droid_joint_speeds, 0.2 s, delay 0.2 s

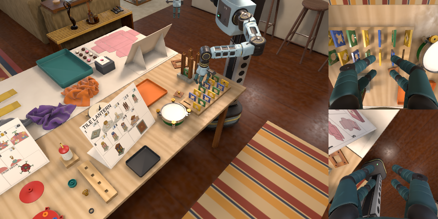R joints 100 82 -88 124 -82 99 -29, 379 -319 275, 1 0 -100, -31 -95 -1, 36, tips 19 -26 131, 19 26 131, -19 26 131, -19 -25 131. L joints 73 81 -78 95 -92 86 45, 440 452 170, -1 -1 -100, 86 50 -1, 31, tips 19 23 131, 19 -24 131, -19 -23 131, -19 23 131. Torso joints 743. Base. Camera 979 1539 1157, -17 -67 -72, -97 26 -1

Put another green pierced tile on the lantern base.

[-0.01, 0.01, -0.01, 0.01, -0.01, -0.02, 0.00, 0.68, 0.000, 0.000, 0.000, 0.000, 0.000, 0.000, 0.000, 0.000, 0.000, 0.000, 0.000, 0.000, -0.06, -0.10, -0.17, -0.46, 0.08, -0.25, -0.37, 0.72, 0.000, 0.000, 0.000, 0.000, 0.000, 0.000, 0.000, 0.000, 0.000, 0.000, 0.000, 0.000, 0.007, 0.000, 0.000, 0.00]
